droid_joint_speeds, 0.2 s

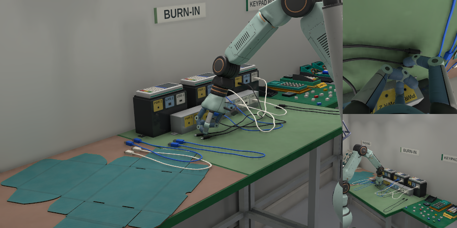R joints -9 16 108 25 34 -71, 480 149 805, 16 30 -94, 46 82 34, 23, tips 0 27 99, 14 8 132, -14 8 133. Torso joints 110. Base. Camera -580 1333 1338, 69 -67 -27, -70 -71 -6

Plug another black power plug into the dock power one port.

[-0.01, 0.03, -0.01, 0.01, -0.02, 0.00, 0.84, 0.000, 0.002, -0.007, 0.000, 0.000, 0.000, 0.000, 0.000, 0.000, 0.000, 0.000, 0.000, 0.00]
